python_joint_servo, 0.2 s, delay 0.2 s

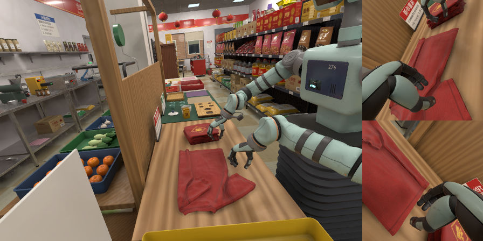R joints 45 37 -50 108 53 -102 96, 494 -112 904, 1 0 -100, 100 -1 1, 24, tips 12 22 104, 17 58 105, 3 58 105. L joints 39 50 -44 114 68 -74 42, 458 137 912, 0 0 -100, -78 63 0, 24, tips 13 -21 104, 18 -58 105, 3 -58 105. Torso joints 298. Base. Camera 664 670 1333, 0 -93 -37, -99 4 -10
right.servo_j([0.783, 0.640, -0.871, 1.889, 0.929, -1.778, 1.676])
right.gripper.move(0.024)
right.move_thumb(0.012, 0.022, 0.104)
right.move_index(0.017, 0.058, 0.105)
right.move_middle(0.003, 0.058, 0.105)
left.servo_j([0.680, 0.874, -0.768, 1.990, 1.187, -1.292, 0.738])
left.gripper.move(0.024)
left.move_thumb(0.013, -0.021, 0.104)
left.move_index(0.018, -0.058, 0.105)
left.move_middle(0.003, -0.058, 0.105)
torso.move(0.298)
base.move(0.000, 0.000, 0.000)

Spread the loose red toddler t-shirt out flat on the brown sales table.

right.servo_j([0.775, 0.631, -0.877, 1.882, 0.913, -1.776, 1.685])
right.gripper.move(0.025)
right.move_thumb(0.012, 0.021, 0.104)
right.move_middle(0.003, 0.059, 0.105)
left.servo_j([0.649, 0.828, -0.770, 2.034, 1.046, -1.427, 1.044])
left.move_index(0.017, -0.058, 0.105)
